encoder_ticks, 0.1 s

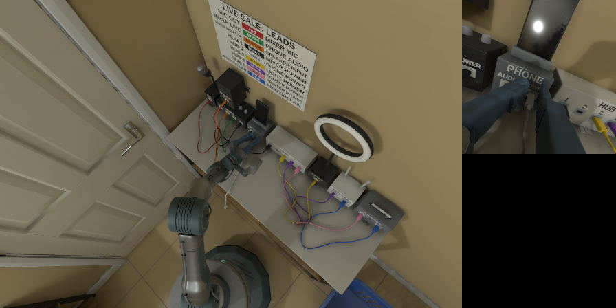R joints -20 34 114 49 -55 149, 726 93 911, 93 -32 -20, -29 -95 13, 19. Torso joints 20. Base. Camera 273 -177 2046, 27 28 -92, 45 -88 -14
1818,2438,3343,2600,1417,3741,19,20,0,0,2048

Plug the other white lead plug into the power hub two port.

1810,2407,3355,2621,1429,3717,26,20,0,0,2048
